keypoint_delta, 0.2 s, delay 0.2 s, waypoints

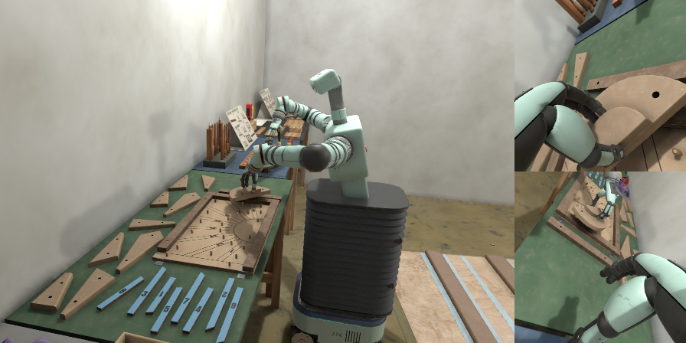R 105 443 1800, 0 100 0, -54 0 -84, 81, tips 13 -10 103, 18 89 104, 3 90 105. L -13 554 1402, 0 100 0, 56 1 -83, 38, tips 13 -14 104, 18 -65 105, 4 -65 105. Base. Camera 638, 1 32 95, 100 -4 0

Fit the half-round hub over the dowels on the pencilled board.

R500500501t500500500i500500500m500500500 L503500427500499518499500479t501478495i499514498m500509498 B500500500
